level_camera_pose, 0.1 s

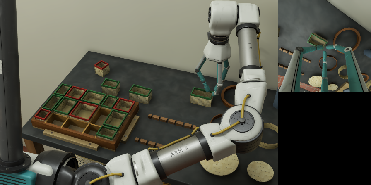R 216 853 969, 0 100 0, 92 0 -39, 15, tips 0 -14 199, 12 7 199, -12 7 199. Base. Camera 920, -3 66 75, 100 4 0
R554713492500600500592500461015t500500500i500500500m500500500 B500500500

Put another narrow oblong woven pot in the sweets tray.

R555714493500600500592500461015
